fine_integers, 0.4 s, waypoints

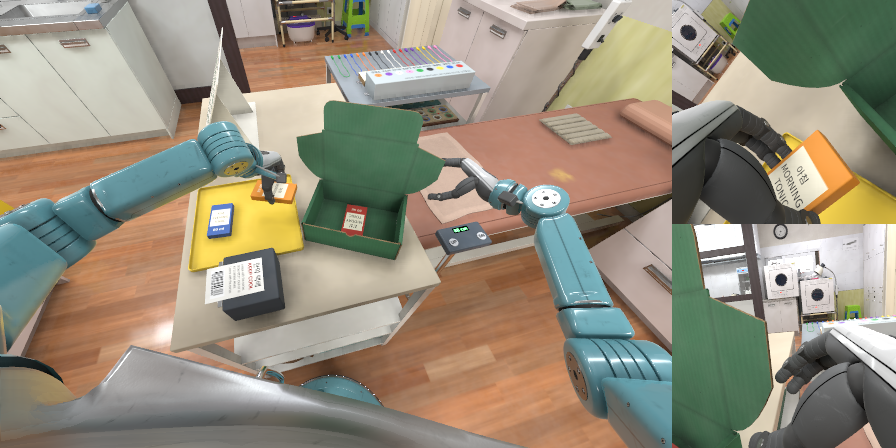R 625 -126 119, 3 82 -57, 94 17 29, 53, tips 15 13 124, 21 81 125, 4 81 126. L 543 254 102, 0 0 -100, -100 -8 0, 53, tips 15 -11 124, 21 -79 125, 4 -79 125. Base. Head 12 54. Camera 147 15 553, 57 12 -81, 21 -98 0
62509,-12610,11861,-14048,-19477,-10450,5253,1469,1318,12424,2141,8088,12547,389,8053,12555,54299,25412,10183,-23080,21259,52,5317,1477,-1075,12421,2147,-7850,12502,425,-7933,12515,0,0,0,2083,9440

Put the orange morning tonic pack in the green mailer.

62502,-12603,11870,-14052,-19481,-10448,5234,1484,1401,12409,2145,8068,12546,385,8034,12551,51078,22173,11386,-19492,24628,120,3864,1677,-2175,12321,2125,-7109,12414,424,-7484,12427,2,-9,1,2079,9440
